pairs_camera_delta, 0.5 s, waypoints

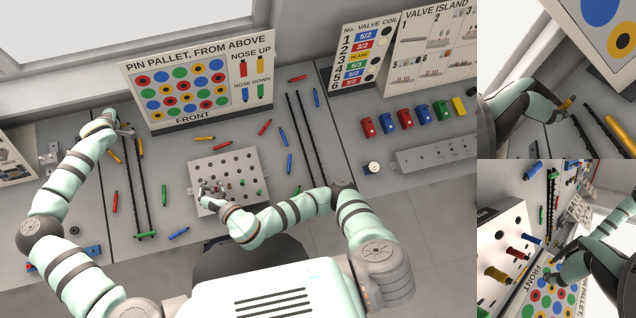R -77 71 982, -2 -67 75, -100 2 -1, 13, tips 13 21 104, 13 58 106, 5 35 61. L -383 -109 1096, -1 26 97, 27 93 -25, 3, tips 13 -27 105, 13 -48 106, 6 -37 55. Base. Camera 1088, 0 -26 -97

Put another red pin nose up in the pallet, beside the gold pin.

R: position x=+94 y=-103 z=-6 rotation rx=-9.9 ry=+7.1 rz=+38.9 grip=+1 thumb thumb_x=+0 thumb_y=-1 thumb_z=+0 index index_x=+0 index_y=+0 index_z=-1 middle middle_x=+0 middle_y=+1 middle_z=+1 | L: position x=+35 y=+24 z=-8 rotation rx=-0.4 ry=+5.9 rz=+21.0 grip=-2 thumb thumb_x=+1 thumb_y=-9 thumb_z=-2 index index_x=+1 index_y=+8 index_z=-2 middle middle_x=+0 middle_y=+0 middle_z=+0 | base forward=+0 left=+0 turn_left=+0.0
